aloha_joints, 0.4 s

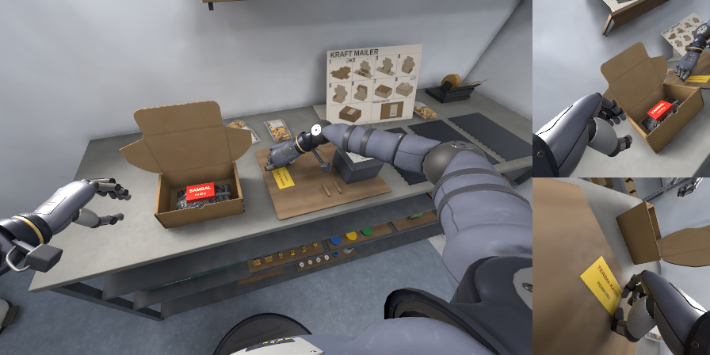R joints 67 46 -86 75 115 -42 -97, 619 -200 827, 44 6 -90, -13 99 0, 10, tips 17 29 106, 18 65 107, 6 44 74, -10 40 66, -22 39 60. L joints 45 89 -59 139 33 -28 63, 449 223 1001, 33 -30 -89, -86 31 -42, 29, tips 15 -24 124, 21 -68 126, 4 -69 125, -12 -70 122, -28 -72 109. Torso joints 689. Base. Head -16 50. Camera 124 -21 1396, 62 -17 -77, -27 -96 0
[0.784, 1.545, -1.032, 2.429, 0.583, -0.497, 1.093, 0.30, 0.015, -0.024, 0.124, 0.021, -0.068, 0.126, 0.004, -0.069, 0.125, -0.012, -0.070, 0.122, -0.028, -0.072, 0.109, 1.175, 0.802, -1.503, 1.318, 2.015, -0.741, -1.691, 0.10, 0.017, 0.029, 0.106, 0.018, 0.065, 0.107, 0.006, 0.044, 0.074, -0.010, 0.040, 0.066, -0.022, 0.039, 0.060, 0.689, 0.000, 0.000, 0.000, -0.273, 0.875]

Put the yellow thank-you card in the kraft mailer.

[0.785, 1.543, -1.031, 2.429, 0.585, -0.500, 1.090, 0.30, 0.015, -0.024, 0.124, 0.021, -0.068, 0.125, 0.004, -0.069, 0.125, -0.012, -0.070, 0.122, -0.028, -0.073, 0.110, 1.156, 0.931, -1.540, 1.534, 1.919, -0.652, -1.544, 0.11, 0.017, 0.029, 0.106, 0.018, 0.065, 0.107, 0.006, 0.043, 0.074, -0.010, 0.040, 0.066, -0.021, 0.039, 0.060, 0.689, 0.000, 0.000, 0.000, -0.271, 0.875]
